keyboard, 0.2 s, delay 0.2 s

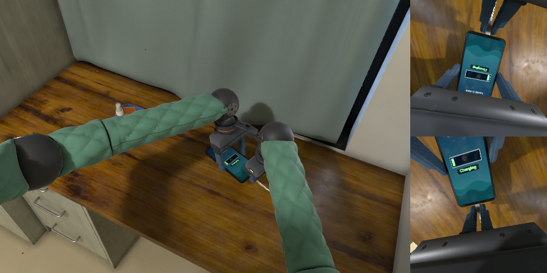R 160 839 602, -12 98 13, 73 0 68, 10. L 93 838 672, 18 97 -18, -73 1 -69, 82. Camera 1638, 1 74 68, 100 -1 0

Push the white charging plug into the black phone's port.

R> d1 x10 L> a1 f1 x21
